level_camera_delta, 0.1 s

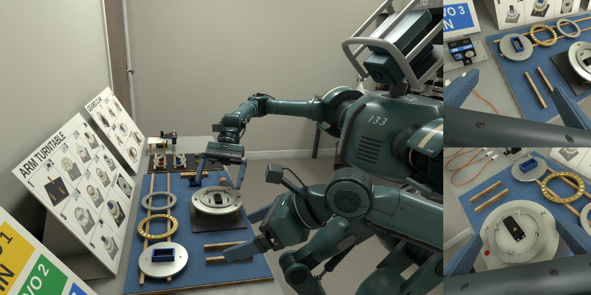R 1 388 728, -20 63 -75, -96 1 27, 110. L 52 343 440, -69 64 32, 43 1 90, 110. Base. Camera 495, 1 36 93, 100 -3 0

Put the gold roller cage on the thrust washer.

R496486541500510499500 L461518536499509499500 B500500500
